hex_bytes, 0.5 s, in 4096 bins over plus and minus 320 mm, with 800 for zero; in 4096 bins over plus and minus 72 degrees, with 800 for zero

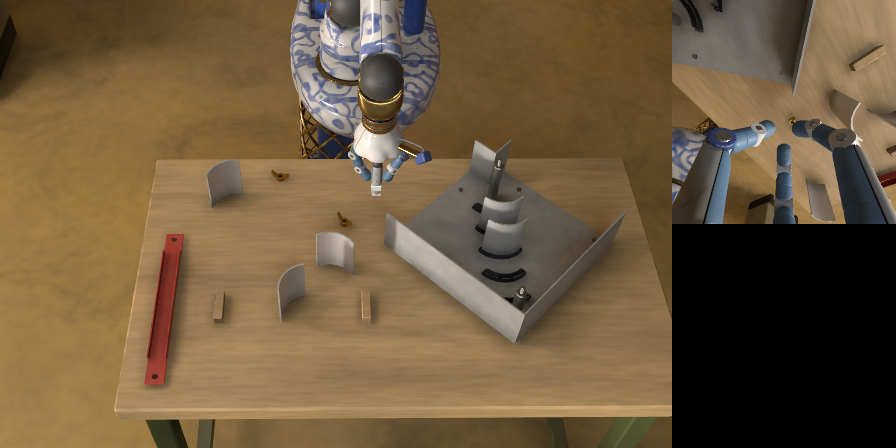R 82 1124 986, 2 100 2, -90 3 -43, 24, tips 0 -20 146, 17 10 146, -18 10 146. Base. Camera 2141, 0 79 62, 100 -1 0

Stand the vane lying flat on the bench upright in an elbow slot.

5D4AAA8257F680DBD2D4C800800800800800800800800800800800800
